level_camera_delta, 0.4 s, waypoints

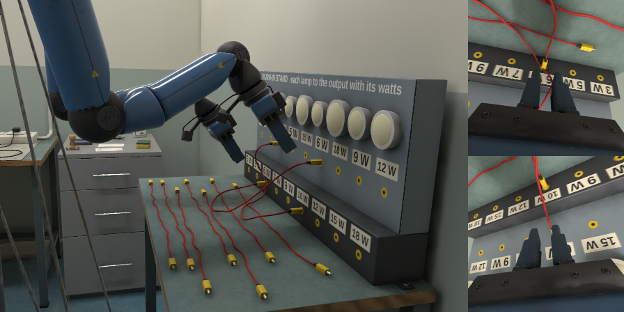R 124 168 949, 57 82 3, -5 0 100, 21. L 15 243 1174, 54 83 16, -29 1 96, 21. Base. Camera 361, 1 20 98, 100 -3 0

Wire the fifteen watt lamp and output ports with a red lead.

R469510482500530500500 L469484501500468500500 B500500500
